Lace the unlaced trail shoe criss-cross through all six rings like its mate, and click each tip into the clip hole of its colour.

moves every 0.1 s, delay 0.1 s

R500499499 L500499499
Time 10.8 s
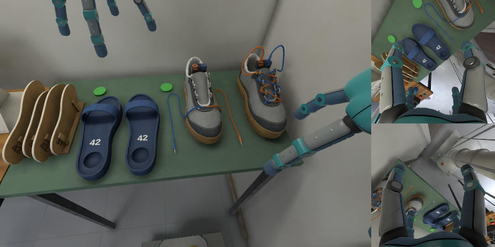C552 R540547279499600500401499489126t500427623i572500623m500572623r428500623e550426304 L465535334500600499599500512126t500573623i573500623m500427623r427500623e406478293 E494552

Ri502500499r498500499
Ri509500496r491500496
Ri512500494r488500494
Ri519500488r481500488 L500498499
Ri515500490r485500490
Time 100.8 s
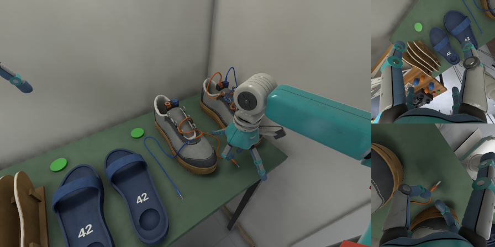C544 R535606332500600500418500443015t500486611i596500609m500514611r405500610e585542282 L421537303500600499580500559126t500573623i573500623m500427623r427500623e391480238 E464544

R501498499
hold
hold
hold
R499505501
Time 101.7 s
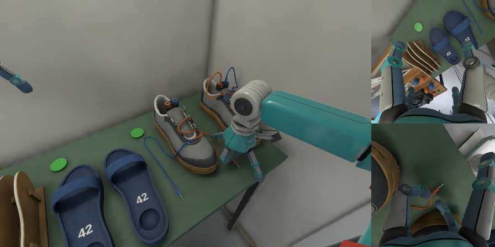C544 R534612333500600499418500442015t500486611i596500609m500514611r405500610e583543282 L421537303500600499580500559126t500573623i573500623m500427623r427500623e391480238 E464544

R500510500
R501506500
hold
hold
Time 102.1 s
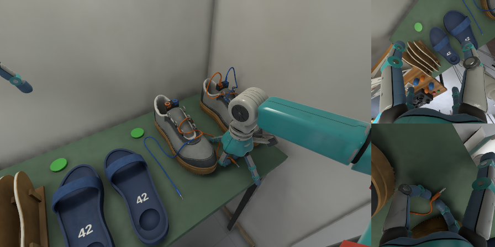C544 R534615333500600500418500442015t500486611i596500609m500514611r405500610e581543282 L421537303500600499580500559126t500573623i573500623m500427623r427500623e391480238 E464544

R500499499t500504500m500496500
Rt500505500m500495500r498500498
hold
Rt500505500m500495500
Rt500505500m500495500
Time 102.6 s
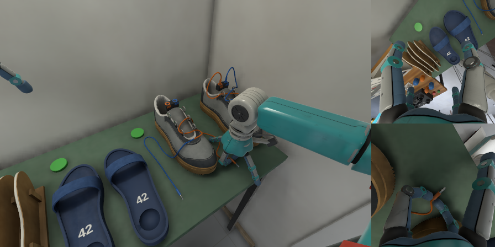C544 R534615333500600500418500442006t500491611i596500609m500510611r406500610e581543282 L421537303500600499580500559126t500573623i573500623m500427623r427500623e391480238 E464544

Rt500505500m500495500r498500498
Rt500502499m500497498
Rt500504496i496500504m500493495r501500501
R501499500t500505496i495500504m500492495r503500503
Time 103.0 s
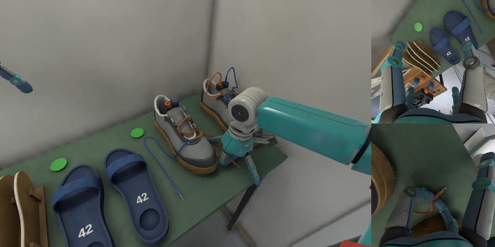C544 R534615333500600500418500442002t500493612i596500609m500508612r406500610e581543282 L421537303500600499580500559126t500573623i573500623m500427623r427500623e391480238 E464544

R501495500t500504497i495500504m500493496r504500504
R500489500t500503499i495500504m500495498
R500479500i495500504r502500501
R500469501t500503498m500495497
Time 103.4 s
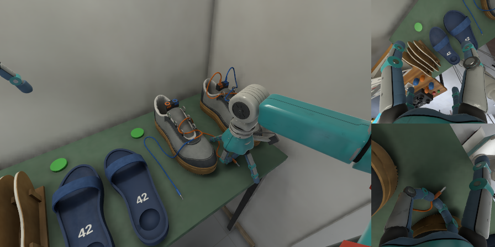C544 R534612333500600500418500442001t500493612i590500614m500508612r411500614e582543282 L421537303500600499580500559126t500573623i573500623m500427623r427500623e391480238 E464544

R498460503501501501500i498500501
R496456505501504501500
R496464505502510502500e496502499
R496475504503515503500i499500500r496500497
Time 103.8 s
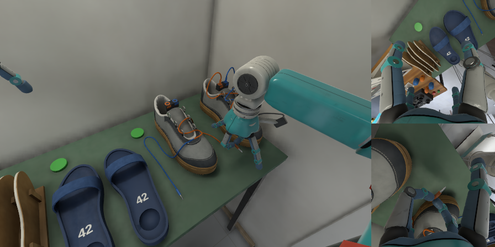C544 R533596335499600501416500446001t500493612i587500616m500508612r414500617e585542284 L421537303500600499580500559126t500573623i573500623m500427623r427500623e391480238 E464544

R496480504503518503500
R496481505504519503500
R495482506504519503500
R495483506504519503500
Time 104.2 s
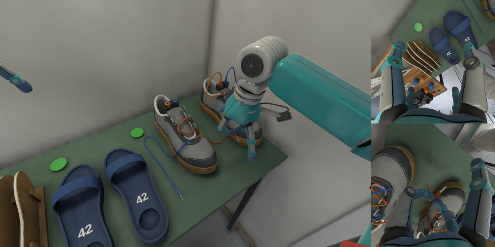C544 R531587338495600507404498471001t500493612i586500616m500508612r412500616e581543281 L421537303500600499580500559126t500573623i573500623m500427623r427500623e391480238 E464544

R493483507504519504500
R493483507504518504500
R493484508504518503500
R492485509504519503500
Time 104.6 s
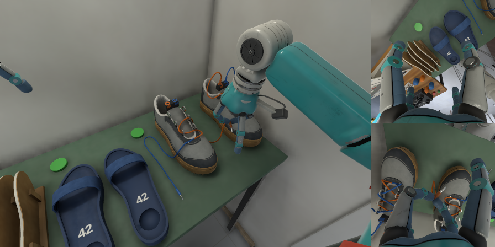C544 R528580341493599515400494498001t500493612i586500616m500508612r412500615e576545279 L421537303500600499580500559126t500573623i573500623m500427623r427500623e391480238 E464544

R490485509504519503500
R490486510504518503500e478502498
R489488510504518504500
R488489510504519504500
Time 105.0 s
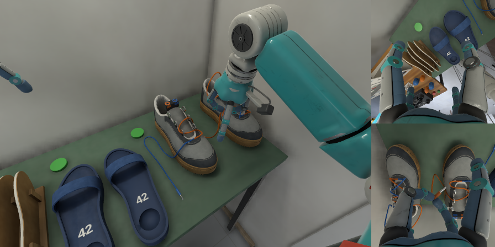C544 R523575345494597522404488525001t500493612i586500616m500508612r412500615e568546278 L421537303500600499580500559126t500573623i573500623m500427623r427500623e391480238 E464544

R488491510504519503500
R487492511504518503500
R486493511504519503500
R486494511504519503500
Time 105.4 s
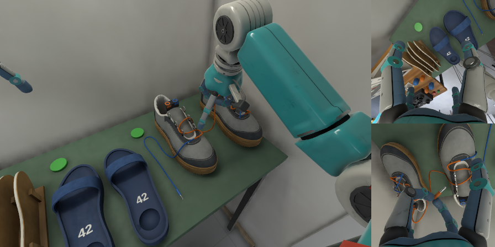C544 R518572350496595530416481550001t500493612i586500616m500508612r412500615e559546278 L421537303500600499580500559126t500573623i573500623m500427623r427500623e391480238 E464544

R485496510504518504500
R485498510504518504500
R484499509504519504500
R483500509504519503500
